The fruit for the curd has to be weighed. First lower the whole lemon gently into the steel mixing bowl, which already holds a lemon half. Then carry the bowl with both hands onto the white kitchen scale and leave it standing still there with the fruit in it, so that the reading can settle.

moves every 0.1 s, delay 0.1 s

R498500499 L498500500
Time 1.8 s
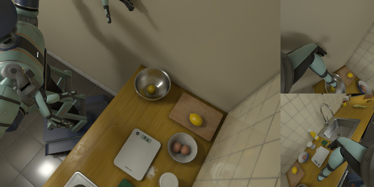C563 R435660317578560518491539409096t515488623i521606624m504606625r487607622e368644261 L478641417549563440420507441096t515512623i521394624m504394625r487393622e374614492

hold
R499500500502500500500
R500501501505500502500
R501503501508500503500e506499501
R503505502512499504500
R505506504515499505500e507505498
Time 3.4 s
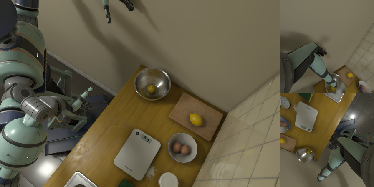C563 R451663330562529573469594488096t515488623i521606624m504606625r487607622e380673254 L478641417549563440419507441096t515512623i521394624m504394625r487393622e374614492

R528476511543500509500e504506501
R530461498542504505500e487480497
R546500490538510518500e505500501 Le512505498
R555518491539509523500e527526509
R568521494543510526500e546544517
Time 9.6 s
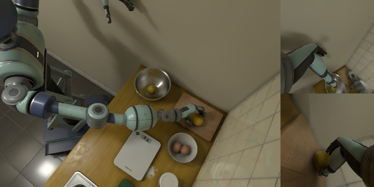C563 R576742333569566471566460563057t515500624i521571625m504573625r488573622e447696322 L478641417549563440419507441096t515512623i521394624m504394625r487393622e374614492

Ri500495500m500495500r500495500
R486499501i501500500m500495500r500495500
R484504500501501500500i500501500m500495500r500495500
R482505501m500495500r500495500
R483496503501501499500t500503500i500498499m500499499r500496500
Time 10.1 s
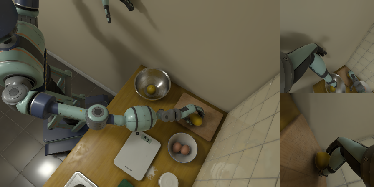C563 R576743333569567471566459563054t515499624i521569626m504567626r488565622e446697320 L478641418549563440419507441096t515512623i521394624m504394625r487393622e374614492

R484487505503501499500t500510501i500494499m500498499
R484482506504501499500t500518501i500491498m500498498e498506496
R484481505504502500500t500519500i500490498m500496499r500499500e498506498
R481481508506502502500t500516499i500490498m500494499r500496500e498504497
R476477513508503503500t501515497i499488498m500489499r500493500e497502493
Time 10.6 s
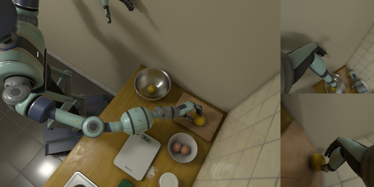C563 R572735334568567472568455558029t515517625i521559623m504562624r488561622e443701310 L478641418549563440419507441096t515512623i521394624m504394625r487393622e374614492

R471474519511504504500t500503499i500505502m500501501r500498500e496501492
R467474526513504504500t499503500i500505502m500500501r500497500e498501495
R464476529513504505500t499502501i501503502m500499501r500495500
R462478531514504505500i500498501r500495500
R462480531514505505500t500506500m500496500r500495500
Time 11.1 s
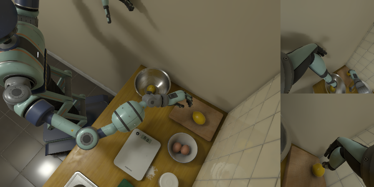C563 R556722347561577483575449542017t515526624i521558625m504557625r488554622e438702299 L478641417549563440419507441096t515512623i521394624m504394625r487393622e374614492

R462483531513505505500t500507500i500496500m500496500
R461485532514504505500i500495500m500496500
R461487532514504506500t500505500i500495500m500496500
R461489531514504506500t500505500i500496500e505505513
R460492532514505505500t500505500
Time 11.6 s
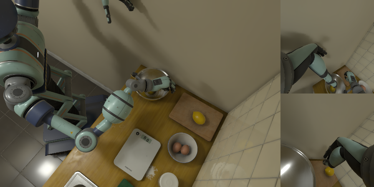C563 R536714365553585500583448521003t515534624i521552626m504551625r488551622e436706298 L478641417549563440419507441096t515512623i521394624m504394625r487393622e374614492

R460494533513505505500t500505500
R460497533513504505500t500505500
R462498530513504505500t500505500
R466500526512504505500t500503499i500498499
R473500521509503504500t501509497i499494498m500497499e504508517
